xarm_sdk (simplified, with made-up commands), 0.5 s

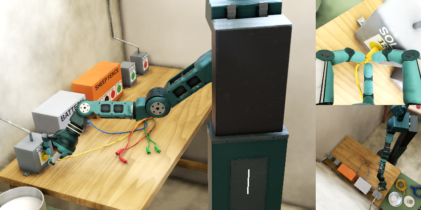R 89 692 51, 15 67 -73, 99 -9 13, 15, tips 0 -16 137, 14 8 136, -14 8 136. Base. Camera -1239 267 983, 87 0 -49, -3 -100 -6
arm.set_servo_cartesian([88.5, 691.9, 50.8, 169.8, -42.3, 91.9])
arm.set_gripper_position(89)
arm.move_thumb(0.0, -16.3, 136.6)
arm.move_index(14.0, 8.1, 136.5)
arm.move_middle(-13.6, 7.8, 136.1)
base.move(0.0, 0.0, 0.0)

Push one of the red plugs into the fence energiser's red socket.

arm.set_servo_cartesian([74.2, 662.4, 81.1, 169.9, -42.2, 91.9])
arm.set_gripper_position(151)
arm.move_thumb(0.0, -20.7, 136.6)
arm.move_index(18.5, 10.6, 136.4)
arm.move_middle(-18.1, 10.3, 136.6)
base.move(-0.1, 0.0, 0.0)
